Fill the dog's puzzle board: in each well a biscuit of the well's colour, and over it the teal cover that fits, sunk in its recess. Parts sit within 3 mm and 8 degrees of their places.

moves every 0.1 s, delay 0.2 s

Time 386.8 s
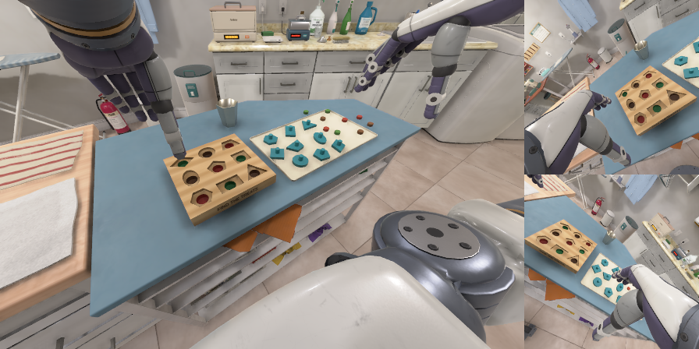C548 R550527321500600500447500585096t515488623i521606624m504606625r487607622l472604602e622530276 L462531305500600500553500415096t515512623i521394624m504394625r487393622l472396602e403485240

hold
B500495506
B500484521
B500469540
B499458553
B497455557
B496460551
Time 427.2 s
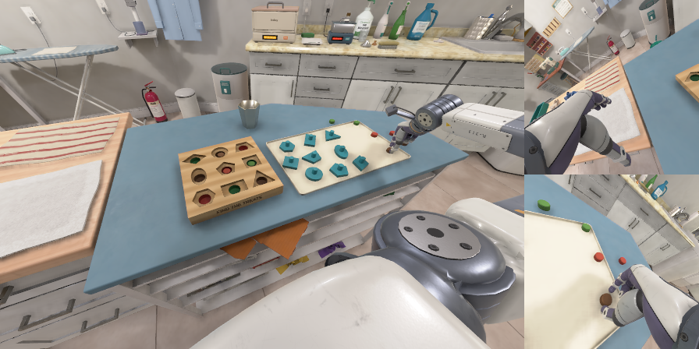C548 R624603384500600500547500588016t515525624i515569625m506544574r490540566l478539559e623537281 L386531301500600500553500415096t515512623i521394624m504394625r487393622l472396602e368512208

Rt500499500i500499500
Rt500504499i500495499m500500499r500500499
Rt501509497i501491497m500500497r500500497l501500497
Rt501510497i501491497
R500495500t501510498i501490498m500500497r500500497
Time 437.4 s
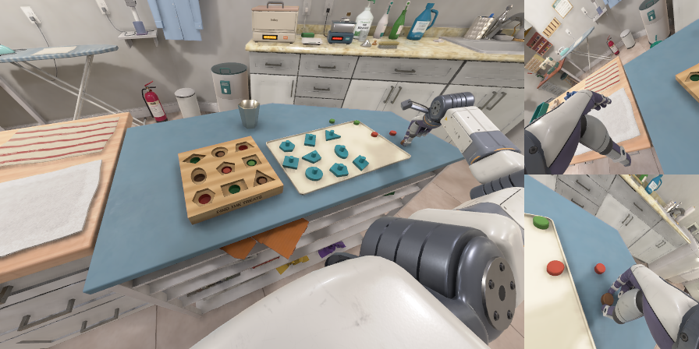C548 R646605397501600500551500586012t515527625i515565626m506543574r490540566l479539560e618565295 L386531301500600500553500415096t515512623i521394624m504394625r487393622l472396602e369512207

Rt501511497m500500497
R500495500i501490497m500500497r500500497l501501497
R500487500m500500497r500500497
R494475498m500500497l500500498e500499501
R484463496500499501500m500500497r500500497l500500498e500500500
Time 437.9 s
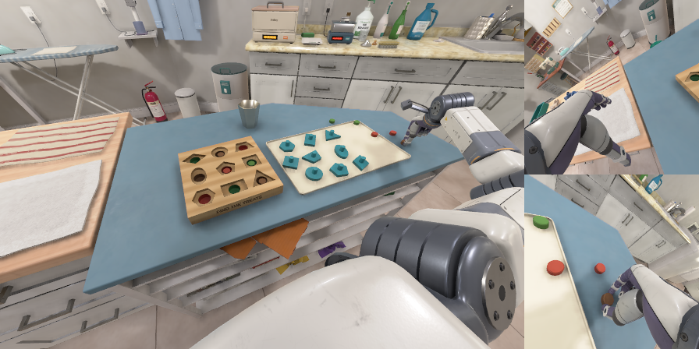C548 R646605397500600500551500586011t515528624i515563625m506544571r490540563l479539557e618565295 L386531301500600500553500415096t515512623i521394624m504394625r487393622l472396602e369512207

R471461492500497501500e501503495
R457468488500496500500m500500497r500501497l500501498e502506492
R448481485500495499500e502511489
R443489485500495500500m500500497r500501498l500501498e502509489
R443496485500495501500e502507491
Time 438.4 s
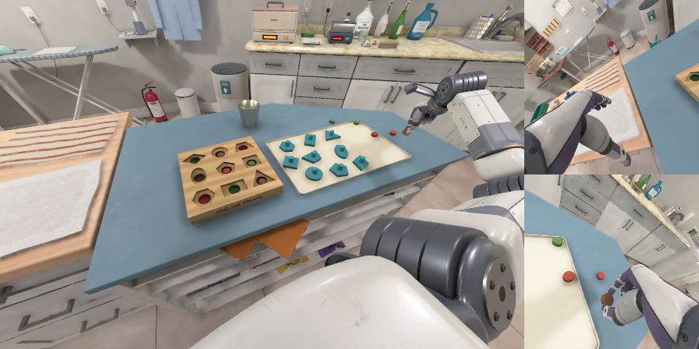C548 R636590394500600500548500588011t515528624i515563625m506544567r490540559l479540553e618566294 L386531301500600500553500415096t515512623i521394624m504394625r487393622l472396602e369512207

R442498484500495501500e501505494
R442501484500495500500m500501499r500501499l500501499e501504495
R441501484500494500500e500501499
R441502484499494501500e500499501
R441500484500494501500e499496505
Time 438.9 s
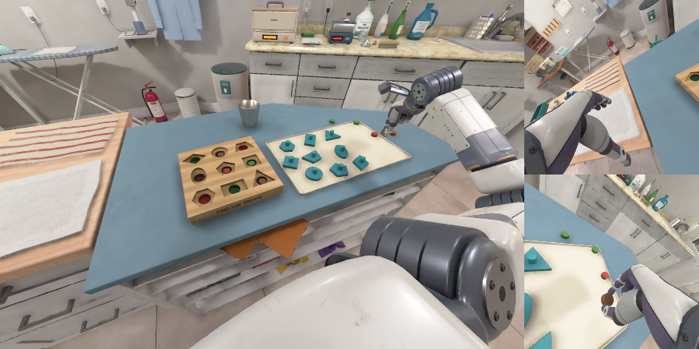C548 R608586387501600502541498591011t515528624i515563625m506544564r490541557l478541551e619569289 L386531301500600500553500415096t515512623i521394624m504394625r487393622l472396602e369512207

R442500484500495501500e498493509
R442501484500495500500e497491513
R442501485500495500500e496486517
R441500485500494500500e495484520
R442500484500494501500
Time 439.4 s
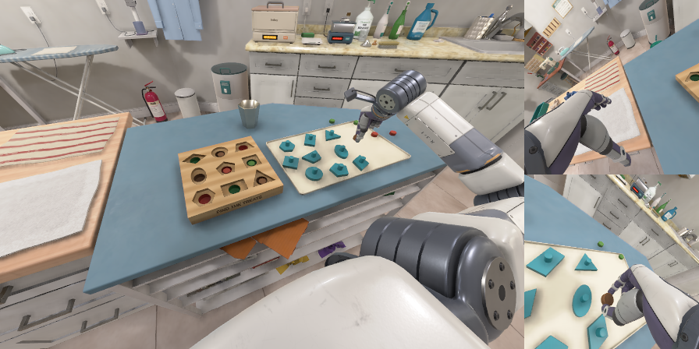C548 R579587379501600502532498595011t515528624i515563625m506545563r490542556l478542551e618567292 L386531301500600500553500415096t515512623i521394624m504394625r487393622l472396602e369512207

R442500484500494501500
R442501484499495501500
R442500484500495500500
R443500484500495500500
R442500484500494500500
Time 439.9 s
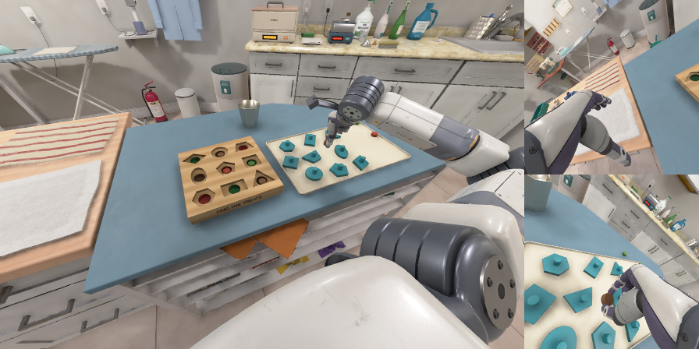C548 R551587372500600502523497597011t515528624i515563625m506545563r490542556l478542551e615556304 L386531301500600500553500415096t515512623i521394624m504394625r487393622l472396602e369511207

R442500484500494500500e468460537
R442499484500495501500
R443499485500495501500
R442500484500495500500
R442500484500494500500
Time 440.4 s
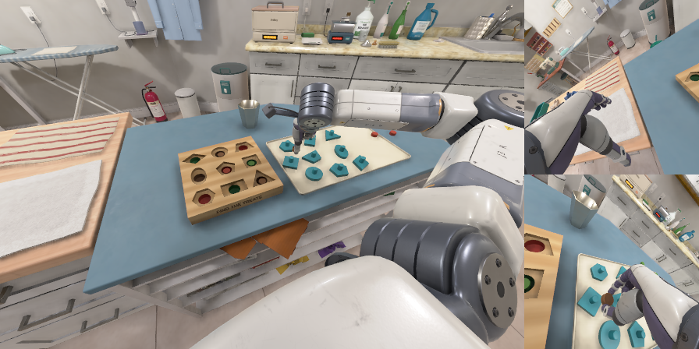C548 R522587364501600503515497599011t515528624i515563625m506545563r490542556l478542551e601538322 L386531301500600500553500415096t515512623i521394624m504394625r487393622l472396602e369512207

R442500484500494500500e443471526
R442500484500495501500e441474522
R442499485501495501500e440478518
R442499484500495501500
R442500484500494500500
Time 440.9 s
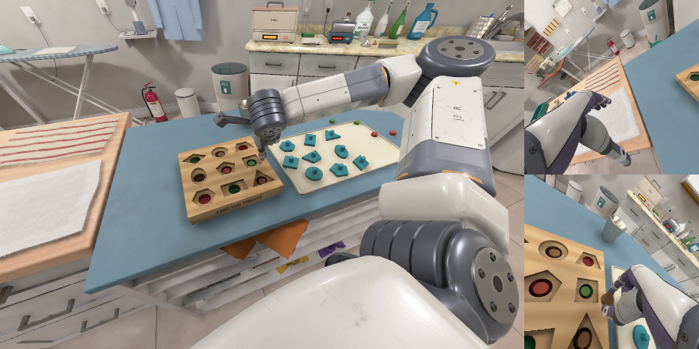C548 R494587357501600503506497600011t515528624i515563625m506545563r490542556l478542551e574523336 L386531301500600500553500415096t515512623i521394624m504394625r487393622l472396602e369512207

R442501484500494500500
R443502484501495500500
R443505484500495500500
R445508485500495500500e444500497
R455512488500496501500
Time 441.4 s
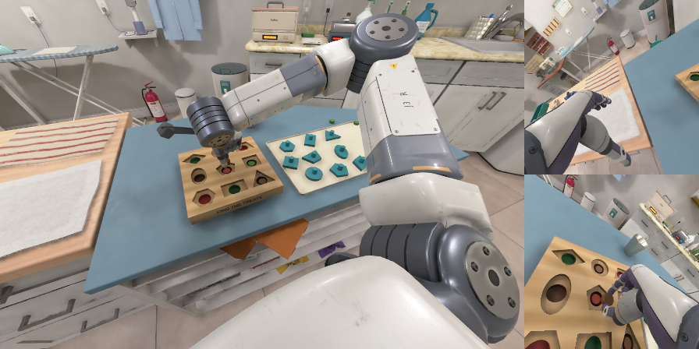C548 R466587349500600504497496600011t515528624i515563625m506545563r490542556l478542551e544518342 L386531301500600500553500415096t515512623i521394624m504394625r487393622l472396602e369512207

R469515491501497501500
R485513496
R495507499
hold
hold
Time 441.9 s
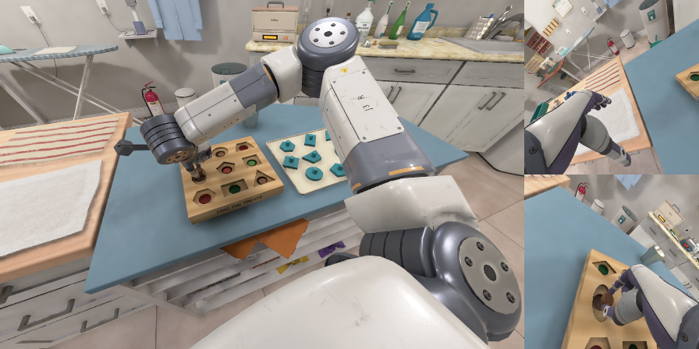C548 R446593344500600505491495599011t515528624i515563625m506545563r490542556l478542551e524520341 L386531301500600500553500415096t515512623i521394624m504394625r487393622l472396602e369512207

hold
R500506500
R500512500t500508498i501492498r500501500
R500513499t500503500i500497500
R500508500t500499500i500501500r500499500
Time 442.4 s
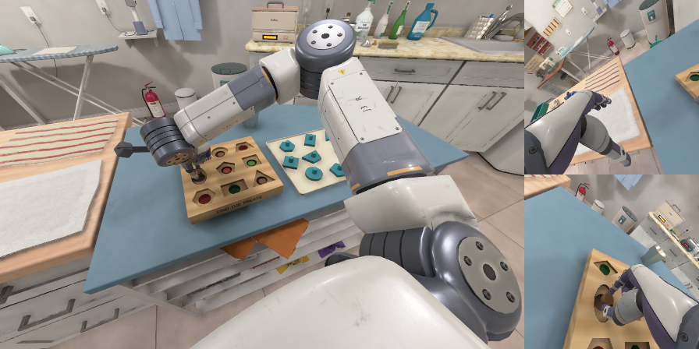C548 R446594344500600505491495599011t515528624i515563625m506545563r490542556l478542551e524520341 L386531301500600500553500415096t515512623i521394624m504394625r487393622l472396602e369512207

Rt500497500i500503500r500499500
Rt500495500i500505500
R500497500i500504500
R500494500t500498500i500504500m500499503r500499502l500499502
R500494500m500499507r500499503l500499503
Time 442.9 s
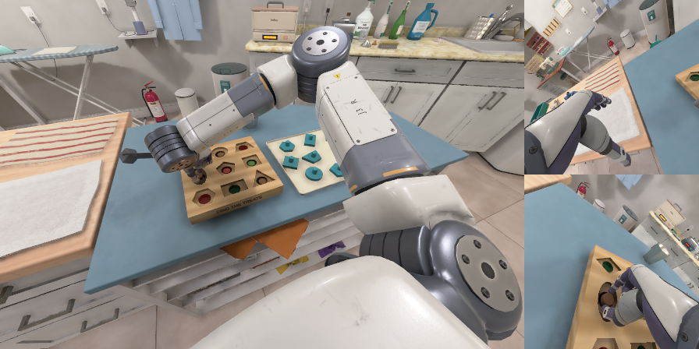C548 R446597344500600505491495599016t515525624i515567626m506545563r490542556l478542551e523522342 L386531301500600500553500415096t515512623i521394624m504394625r487393622l472396602e369512207

Rm500498507r500499507l501497504
Rm500500506l501499505
Rm500500505
Rm500500502r500500502l500500503
R500495500m500500502r500500502
